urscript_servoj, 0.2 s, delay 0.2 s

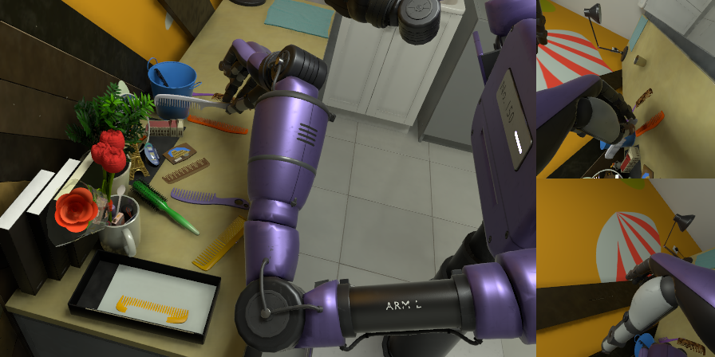R joints 150 20 -122 140 -128 108 33, 696 -198 448, 97 23 -12, 25 -96 11, 168, tips 26 -18 216, 37 182 218, 7 183 219, -22 184 213, -49 181 180. L joints 68 12 -59 110 41 -72 -5, 738 -142 112, 52 -7 -85, -19 96 -19, 0, tips 27 -68 217, 41 -94 219, 11 -95 219, -18 -76 97, -39 -74 88. Torso joints 400. Camera 531 835 836, 6 -71 -70, -97 -21 14
servoj([2.6157, 0.3534, -2.1370, 2.4372, -2.2309, 1.8800, 0.5771]) # right
rq_move(0) # right
set_thumb([0.026, -0.018, 0.216]) # right
set_index([0.037, 0.182, 0.218]) # right
set_middle([0.007, 0.183, 0.219]) # right
set_ring([-0.022, 0.184, 0.213]) # right
set_little([-0.049, 0.181, 0.180]) # right
servoj([1.1949, 0.2169, -1.0339, 1.9139, 0.7229, -1.2631, -0.0932]) # left
rq_move(255) # left
set_thumb([0.027, -0.068, 0.217]) # left
set_index([0.041, -0.094, 0.219]) # left
set_middle([0.011, -0.095, 0.219]) # left
set_ring([-0.018, -0.076, 0.097]) # left
set_little([-0.039, -0.074, 0.088]) # left
set_torso([0.400])

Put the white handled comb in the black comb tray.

servoj([1.1978, 0.2494, -1.0226, 1.9965, 0.7430, -1.3143, -0.0693]) # left
set_thumb([0.029, -0.091, 0.209]) # left
set_index([0.039, -0.084, 0.215]) # left
set_middle([0.010, -0.084, 0.214]) # left
